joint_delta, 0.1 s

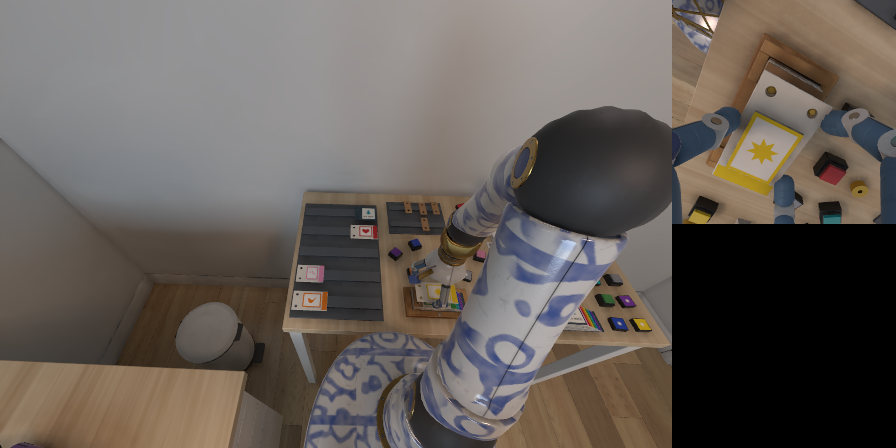R joints 15 16 -2 137 0 26 -15, 352 -90 72, 0 -1 -100, 100 -4 0, 68, tips 0 -45 147, 34 20 146, -35 21 146. Torso joints 545. Base. Camera 16 153 743, 62 1 -78, 2 -100 0

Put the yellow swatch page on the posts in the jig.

R500510500502501488499484t500508499i499495499m502495499 B500500500
